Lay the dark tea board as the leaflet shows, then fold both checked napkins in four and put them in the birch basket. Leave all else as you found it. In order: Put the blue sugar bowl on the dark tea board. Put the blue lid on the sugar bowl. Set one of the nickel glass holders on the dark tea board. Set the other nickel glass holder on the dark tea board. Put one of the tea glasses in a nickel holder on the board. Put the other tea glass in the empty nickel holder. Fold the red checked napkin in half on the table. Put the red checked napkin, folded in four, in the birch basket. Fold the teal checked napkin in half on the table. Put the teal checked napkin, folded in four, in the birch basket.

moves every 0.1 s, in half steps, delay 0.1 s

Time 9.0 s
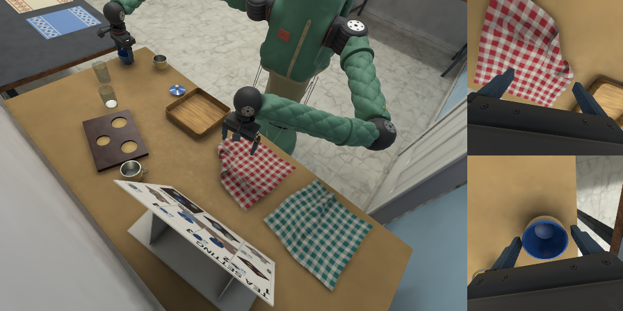C554 R380702538500600501425499566092e430635654 L523679388500600500414500552110e647651392

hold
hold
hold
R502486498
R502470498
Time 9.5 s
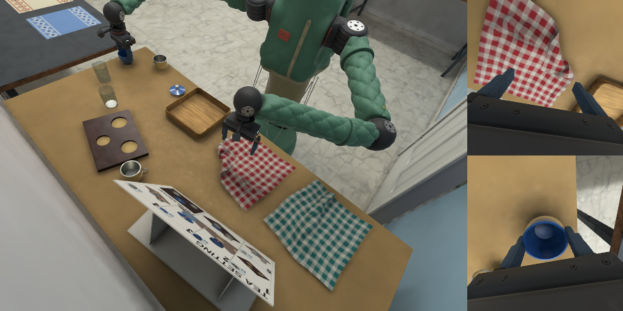C554 R380701538500600501425499566072e430635654 L523679388500600500414500552110e647651392

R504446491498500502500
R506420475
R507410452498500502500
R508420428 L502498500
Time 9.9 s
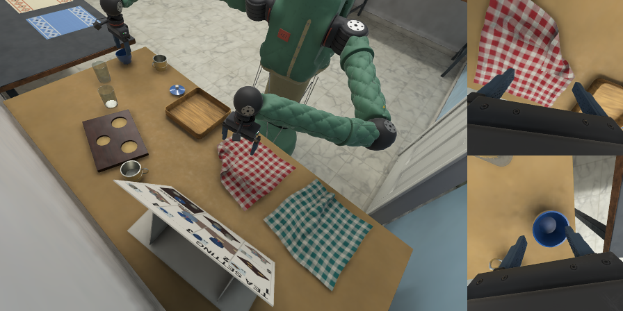C554 R380689534499600499425500566073e429635653 L523679388500600500414500552110e647651392

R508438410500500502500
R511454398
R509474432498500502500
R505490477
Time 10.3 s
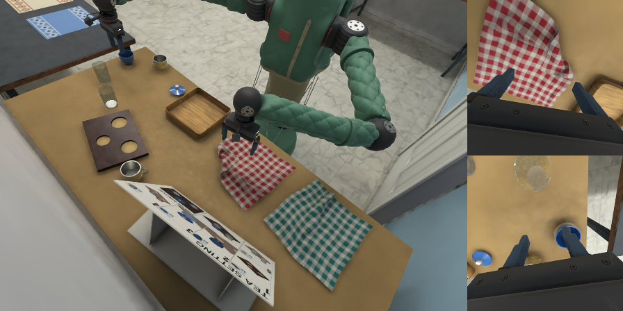C554 R382677515498600499425500566062e422641637 L523679387500600500414500552110e646651392

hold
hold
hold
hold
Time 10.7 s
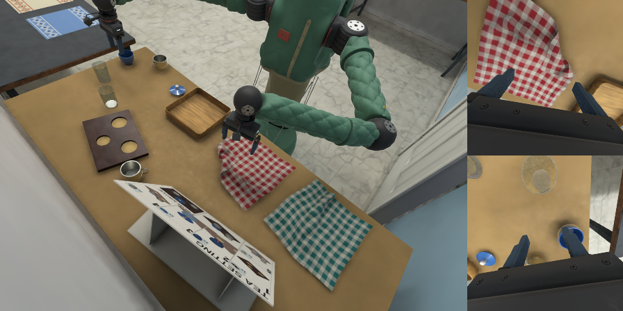C554 R382677514498600498425500566062e421642635 L523679388500600500414500552110e647651392

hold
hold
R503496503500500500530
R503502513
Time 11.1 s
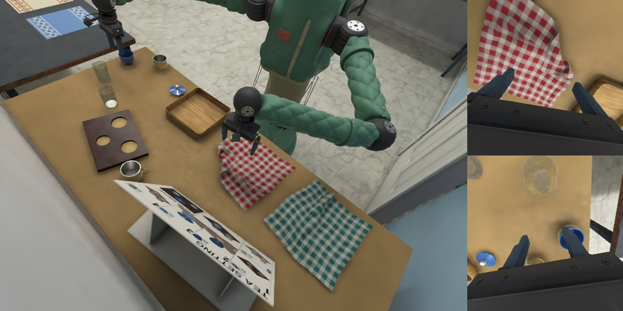C554 R382677514498600498425500566062e421642635 L523679388500600500414500552110e647651392

R502510527
R501524551
R501534568502500498500
R499538578
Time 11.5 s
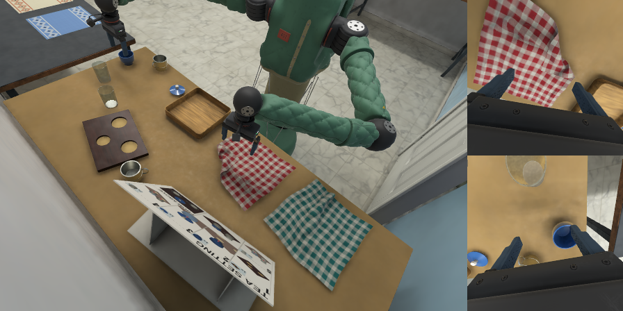C554 R381682522498600498425500566092e423640641 L523679388500600500414500552110e647651392

R500536574502498498500
R499526557
R502516535
R502506519
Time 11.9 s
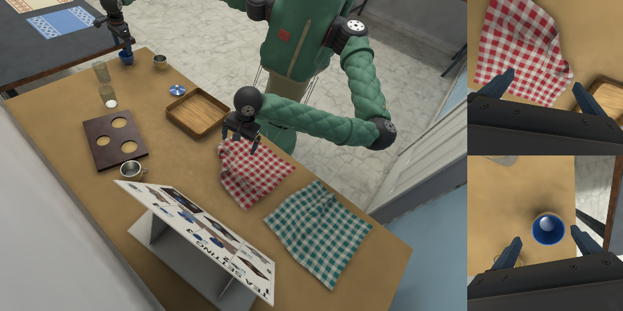C554 R381689536499600500424500566092e429635653 L523679388500600500414500552110e647651392

hold
R502496500
hold
R502498500
R502506500
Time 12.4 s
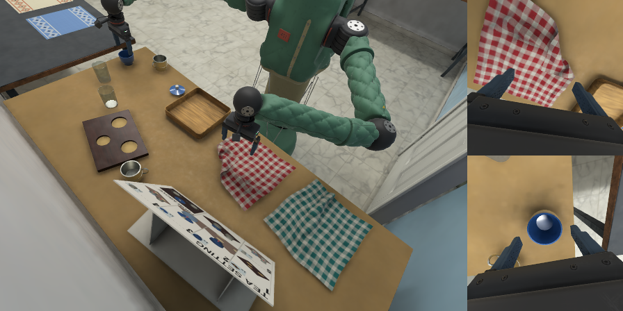C554 R381690537500600500424500566092e430634655 L523679388500600500414500552110e646651392

R504518501
R504534501
R502544498
R502540498
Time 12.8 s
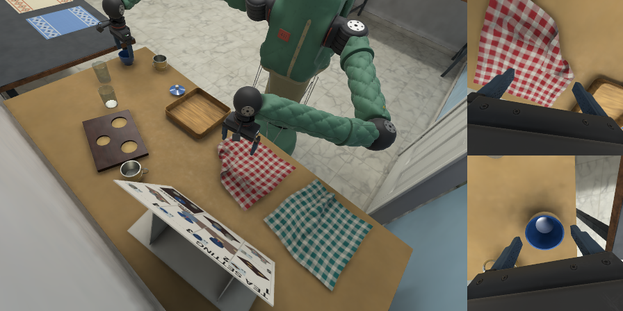C554 R381696537499600500424500566092e430634655 L523679388500600500414500552110e646651392

R502526500
R502510500500500500500
hold
hold
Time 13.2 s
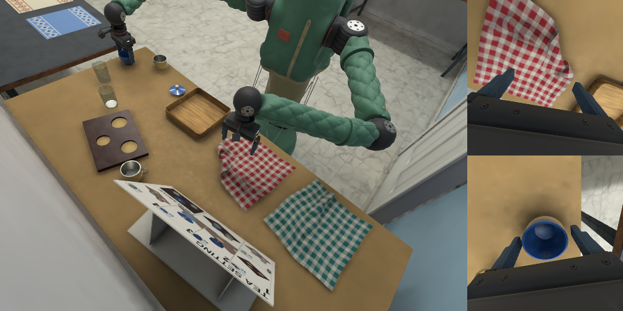C554 R381702537500600500425500566092e429635654 L523679388500600500414500552110e647651392

hold
R502496502500500500470
hold
R504496501
hold
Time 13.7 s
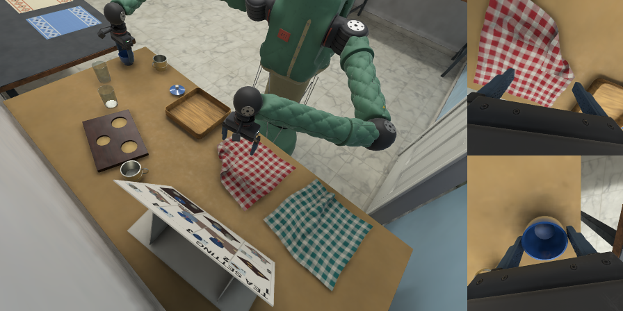C554 R381702537500600500424500566071e429635654 L523679388500600500414500552110e647651392

hold
hold
R502486500
R502470498
R502446490
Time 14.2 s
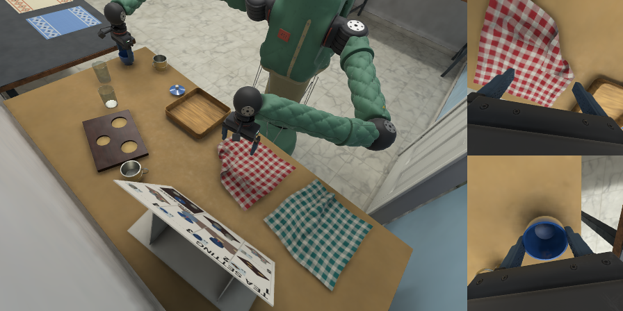C554 R381700537500600500424500566071e429635654 L523679388500600500414500552110e647651392

R503420476498500502500
R505408452
R508418430498500502500
R510440412
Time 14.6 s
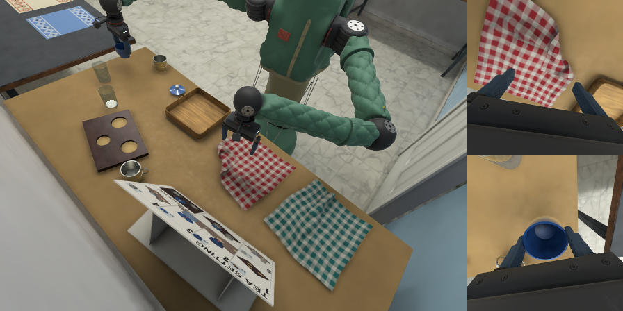C554 R381686531499600499424500566071e427636650 L523679388500600500414500552110e647651392

R510452400499500504500e459538399
R510466394e461530391
R510474392498500502500e466534386
R512482392498500502500e471536383
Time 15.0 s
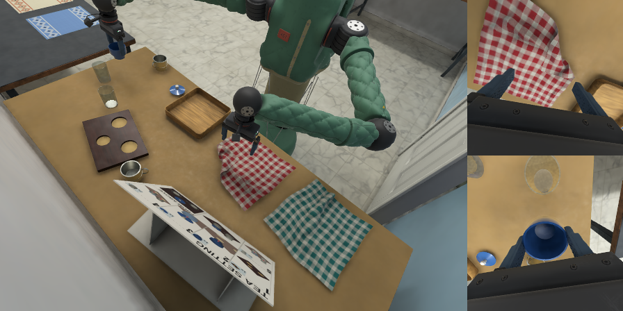C554 R382677510498600498425500566071e420643631 L523679388500600500414500552110e646651392

R512488392498500502500e477530384
R510486392497500503500e481524383
R512486392e486520380
R512486394497500503500e491518383
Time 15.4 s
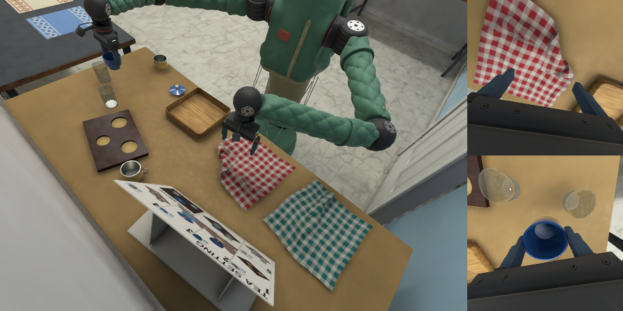C554 R384674486497600497425500566071e415648608 L523679388500600500414500552110e647651392

R512486390e496512380
R512488394
R512486390498500502500
R510486392497500503500
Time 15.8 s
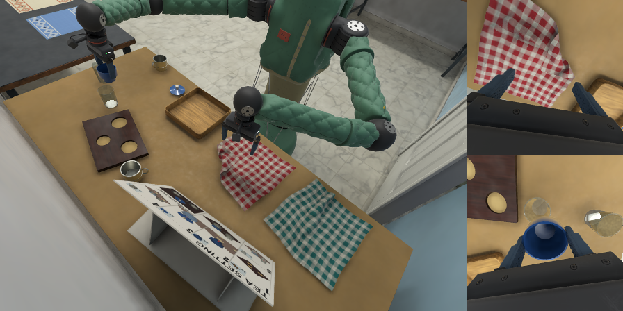C554 R386672462496600496424500566071e414650585 L523679388500600500414500552110e647651392

R510486392
R510486392497500503500
R512488394e526490383
R512492392
